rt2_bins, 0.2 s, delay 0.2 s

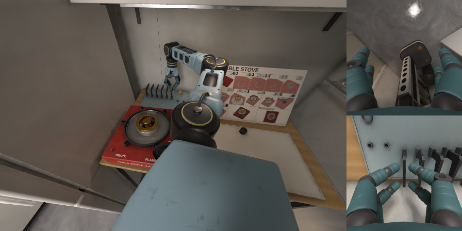R 253 -724 950, 0 0 -100, 99 10 0, 14, tips 19 -15 131, 19 15 131, -19 15 131, -19 -16 131. L 155 458 1133, -4 7 -100, 83 -55 -8, 112, tips 19 66 131, 19 -66 131, -19 -66 131, -19 66 131. Base. Head -75 48. Camera 71 -77 1394, 18 -65 -74, -97 -26 0

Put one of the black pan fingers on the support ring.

0 128 128 121 128 128 128 222 128 128 128 128 128 128 128 128 128 128 128 128 128 128 128 128 128 128 0 128 128 128 128 128 128 128 128 128 128 128 128 128 128 128 128 128
